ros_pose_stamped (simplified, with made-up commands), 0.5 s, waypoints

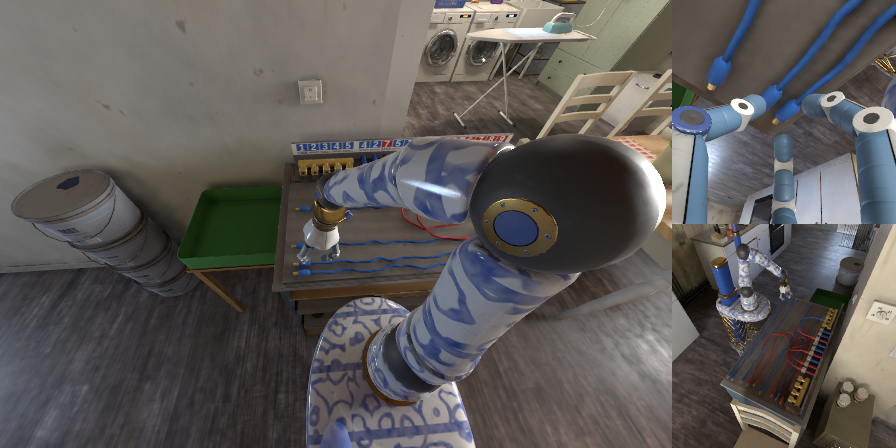R 333 183 91, 1 22 -98, -99 -15 -4, 35, tips 0 -26 147, 22 12 146, -23 13 146. Base. Head -4 53. Camera 14 146 651, 60 -4 -80, -7 -100 0
pose: {position: {x: 0.3329, y: 0.1827, z: 0.0912}, orientation: {x: -0.755, y: 0.647, z: 0.070, w: 0.086}}
gripper: {position: 0.0353}
thumb: {thumb_x: 0.0000, thumb_y: -0.0256, thumb_z: 0.1465}
index: {index_x: 0.0223, index_y: 0.0125, index_z: 0.1464}
middle: {middle_x: -0.0226, middle_y: 0.0126, middle_z: 0.1464}
base: {forward: 0.0000, left: 0.0000, turn_left: 0.000}
head: {pan: -0.070, tilt: 0.926}

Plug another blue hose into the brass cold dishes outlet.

pose: {position: {x: 0.3048, y: 0.2049, z: 0.0771}, orientation: {x: -0.754, y: 0.647, z: 0.072, w: 0.087}}
gripper: {position: 0.0351}
thumb: {thumb_x: 0.0000, thumb_y: -0.0256, thumb_z: 0.1458}
index: {index_x: 0.0220, index_y: 0.0124, index_z: 0.1464}
middle: {middle_x: -0.0227, middle_y: 0.0126, middle_z: 0.1464}
base: {forward: 0.0000, left: 0.0005, turn_left: 0.000}
